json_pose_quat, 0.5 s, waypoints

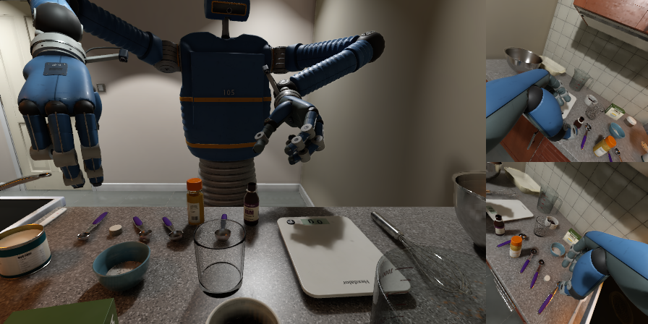R 840 -372 1056, -1 0 -100, 97 24 -1, 44, tips 26 40 198, 42 110 199, 11 110 200, -18 65 106. L 778 37 1069, 50 -66 -56, -80 -59 -3, 75, tips 26 -24 198, 41 -125 200, 11 -126 200, -18 -64 106. Camera 1339 -153 1214, -94 17 -30, 18 98 1
{"right": {"position": [0.840, -0.372, 1.056], "rotation": [0.004, -0.615, -0.788, 0.002], "gripper": 0.044, "thumb": [0.026, 0.040, 0.198], "index": [0.042, 0.110, 0.199], "middle": [0.011, 0.110, 0.200], "ring": [-0.018, 0.065, 0.106]}, "left": {"position": [0.778, 0.037, 1.069], "rotation": [0.200, 0.785, -0.404, 0.424], "gripper": 0.075, "thumb": [0.026, -0.024, 0.198], "index": [0.041, -0.125, 0.200], "middle": [0.011, -0.126, 0.200], "ring": [-0.018, -0.064, 0.106]}}

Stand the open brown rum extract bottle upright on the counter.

{"right": {"position": [0.841, -0.372, 1.056]}, "left": {"position": [0.767, 0.045, 1.080], "rotation": [0.202, 0.784, -0.406, 0.423], "gripper": 0.076, "ring": [-0.018, -0.065, 0.106]}}
